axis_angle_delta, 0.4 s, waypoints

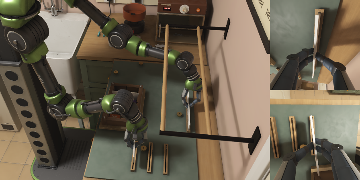R 501 -363 81, -9 -17 -98, -99 -6 10, 0, tips 0 -9 144, 12 5 146, -12 6 146. L 749 -71 53, -11 -34 -93, 99 -3 -10, 0, tips 0 7 145, 12 -7 147, -12 -7 146. Base. Camera 575 -1070 1091, -7 72 -69, 99 11 1

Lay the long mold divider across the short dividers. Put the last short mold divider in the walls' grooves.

right position: -2.8 9.0 3.7; rotation: 0.10 -0.01 1.00 28.5; thumb: 0.0 2.3 -1.3; index: 0.0 -1.9 -1.0; middle: 0.0 -2.0 -1.0
left position: 0.0 0.0 0.0; thumb: 0.0 -2.6 -1.6; index: 0.0 2.3 -1.2; middle: 0.0 2.0 -1.1
base: 0.0 0.0 0.0
